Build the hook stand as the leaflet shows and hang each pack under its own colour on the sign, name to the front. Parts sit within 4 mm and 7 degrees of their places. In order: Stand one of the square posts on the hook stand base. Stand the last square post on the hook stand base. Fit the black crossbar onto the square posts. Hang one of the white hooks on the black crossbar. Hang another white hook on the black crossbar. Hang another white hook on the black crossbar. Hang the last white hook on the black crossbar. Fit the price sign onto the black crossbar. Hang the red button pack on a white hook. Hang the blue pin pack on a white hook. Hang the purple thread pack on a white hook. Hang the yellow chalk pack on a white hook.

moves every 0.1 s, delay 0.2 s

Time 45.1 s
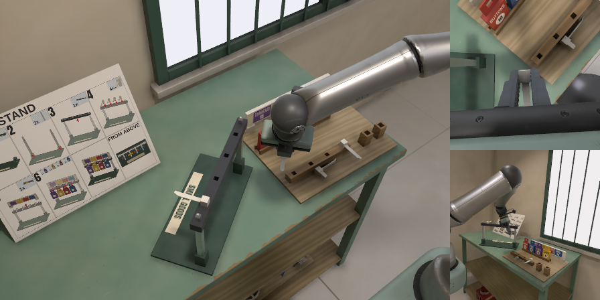C550 R537708425511592537596499473015e615624413

R474478482500526500500
R474479482500526500500e464502491
R474481482500526500500e465505491
R475482482500526500500e466505489
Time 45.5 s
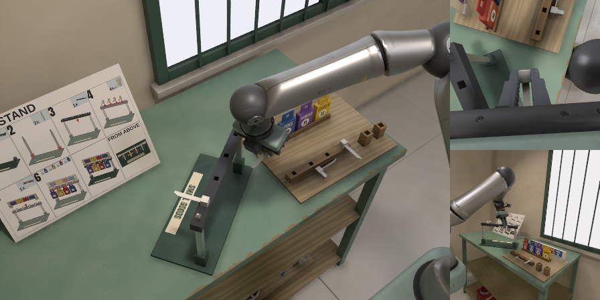C550 R525698416525592530578499437015e597621408

R475483482501526500500e468506489
R475485483501526499500
R476487484500526499500
R477488484500526500500
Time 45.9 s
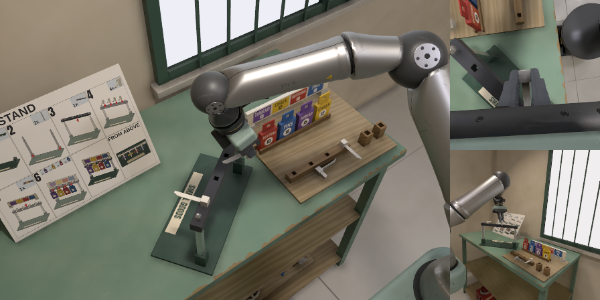C550 R513690408535592517546500411015e582624403

R479491484500526500500
R480495485501526500500
R482502488501525500500
R485506490500523500500
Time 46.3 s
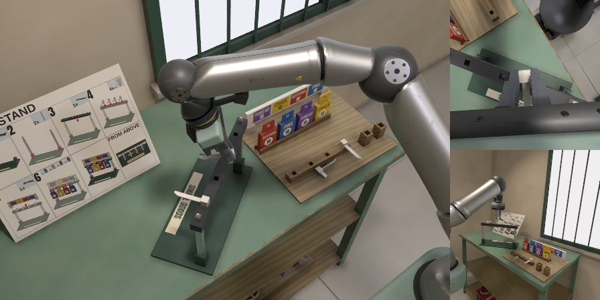C550 R503684401540592502507499400015e570627398

R491509493500518500500
R496510497500512500500
R499506499500506501500
hold
